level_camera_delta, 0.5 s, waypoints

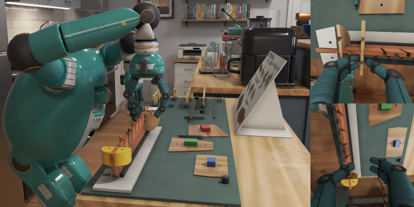R -20 218 854, 2 100 0, 99 -2 -17, 34, tips 0 -26 145, 12 25 146, -12 25 147. L -67 291 1085, 3 100 7, -18 8 -98, 14, tips 0 16 145, 12 -15 146, -12 -15 147. Base. Camera 384, 0 23 97, 100 0 0

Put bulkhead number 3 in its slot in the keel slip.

R500500500500500500499t500500500i500501500m500500500 L501474503500500500503t500501500i500499500m500498500 B500500500
